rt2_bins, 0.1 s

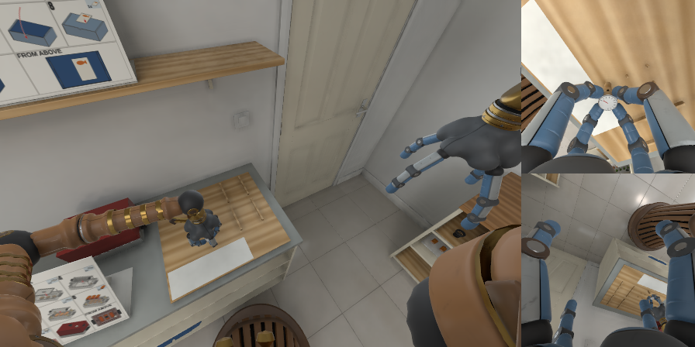R 356 -481 529, 0 0 -100, 0 100 0, 195, tips 0 -110 179, 109 0 179, 0 109 179, -109 0 179. L 481 174 93, 0 0 -100, 82 57 0, 28, tips 0 23 179, 24 0 178, 0 -24 179, -24 0 179. Base. Camera 113 -12 905, 66 -8 -75, -12 -99 0

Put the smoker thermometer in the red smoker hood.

0 128 128 128 128 128 128 0 128 128 128 128 128 128 128 128 128 128 128 128 132 144 137 128 128 128 238 128 127 127 126 128 127 128 130 127 130 128 127 128 128 128
